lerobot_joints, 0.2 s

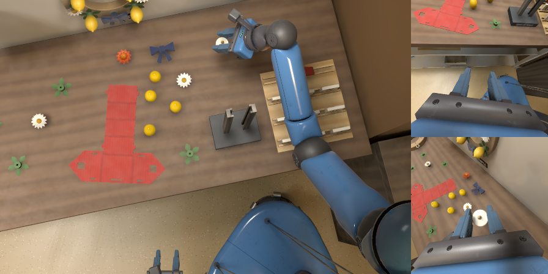R joints 36 28 93 32 -91 138, 624 -465 231, 64 19 -74, 27 -96 -1, 34. L joints 3 -15 130 33 -90 129, 405 110 135, 37 -52 -77, -82 -57 0, 40. Torso joints 646. Base. Camera 393 -71 1410, 9 -12 -99, -82 -57 -1
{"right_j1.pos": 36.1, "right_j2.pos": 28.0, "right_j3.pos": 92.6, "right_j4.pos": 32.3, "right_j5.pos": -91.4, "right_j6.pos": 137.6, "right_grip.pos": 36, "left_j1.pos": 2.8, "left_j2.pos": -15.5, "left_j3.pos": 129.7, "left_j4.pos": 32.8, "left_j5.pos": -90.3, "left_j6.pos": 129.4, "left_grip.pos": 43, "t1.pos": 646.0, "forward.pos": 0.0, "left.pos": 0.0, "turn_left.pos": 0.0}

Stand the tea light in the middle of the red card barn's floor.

{"right_j1.pos": 34.8, "right_j2.pos": 27.2, "right_j3.pos": 101.8, "right_j4.pos": 36.4, "right_j5.pos": -98.6, "right_j6.pos": 140.3, "right_grip.pos": 30, "left_j1.pos": 2.8, "left_j2.pos": -15.5, "left_j3.pos": 129.7, "left_j4.pos": 32.8, "left_j5.pos": -90.3, "left_j6.pos": 129.4, "left_grip.pos": 43, "t1.pos": 646.0, "forward.pos": 0.0, "left.pos": 0.0, "turn_left.pos": 0.0}
